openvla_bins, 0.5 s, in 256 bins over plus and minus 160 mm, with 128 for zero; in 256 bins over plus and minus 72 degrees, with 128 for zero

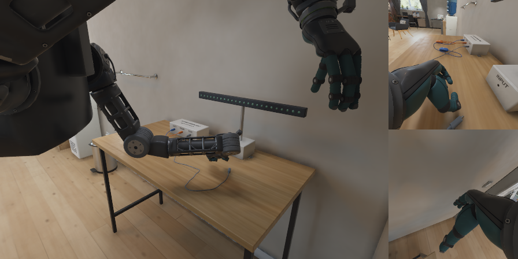R 267 -69 412, 7 91 40, -2 41 -91, 96, tips 15 -12 123, 21 106 124, 4 106 125, -13 107 122. L 122 140 1008, 33 59 74, 84 18 -51, 13, tips 17 -27 106, 17 -67 107, 6 -43 74, -10 -40 66. Base. Camera 523, 0 -94 -34

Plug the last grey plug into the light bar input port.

128 128 128 128 128 128 255 128 128 128 128 128 128 128 128 128 128 128 128 147 154 97 129 127 127 36 128 128 128 128 128 128 128 128 128 128 128 128 128 128 128
